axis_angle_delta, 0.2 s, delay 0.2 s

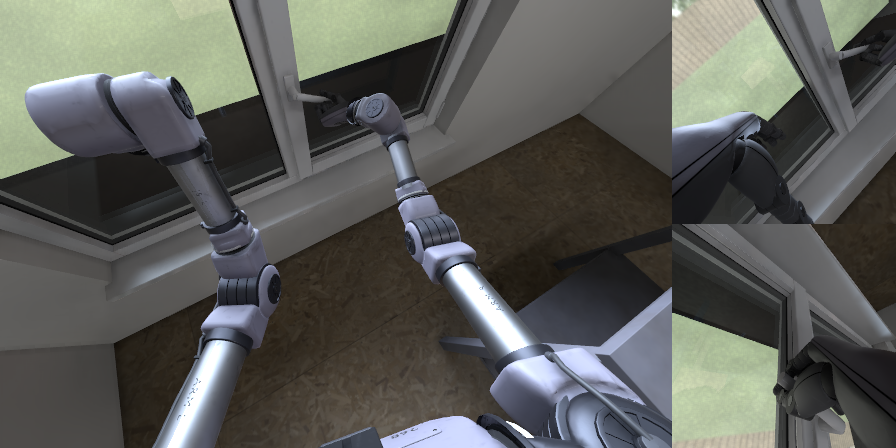R 823 -150 980, 93 30 20, 3 49 -87, 0, tips 13 44 122, 21 48 124, 5 46 61, -12 43 55, -28 40 51. L 599 166 1041, 0 0 -100, -100 0 0, 96, tips 15 12 123, 26 -105 124, 5 -106 125, -16 -106 122, -40 -102 103. Base. Camera 218 -17 1411, 41 -12 -91, -27 -96 0

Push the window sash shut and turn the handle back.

right position: -0.2 2.0 -2.8; rotation: 0.97 0.23 0.01 18.2; thumb: 1.0 2.8 -1.5; index: -0.2 -2.7 -1.9; middle: 0.0 -0.1 0.3; ring: 0.0 0.0 0.0; little: 0.0 -0.1 0.1
left position: 0.0 0.1 0.1
base: 0.0 0.0 0.0
